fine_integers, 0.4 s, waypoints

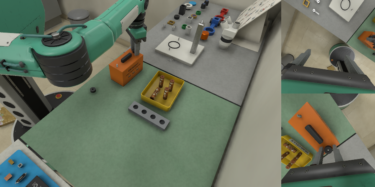R 551 125 106, -1 -1 -100, -59 80 0, 30. L 479 404 304, 0 0 -100, 0 -100 0, 110. Camera 686 -494 582, -10 62 -78, 98 19 3
55144,12498,10579,9807,-29737,61,2994,47898,40365,30445,31385,4,-34,11000

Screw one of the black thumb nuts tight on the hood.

55158,12529,10580,14039,-28006,51,2321,47876,40373,30444,31385,5,-33,11000
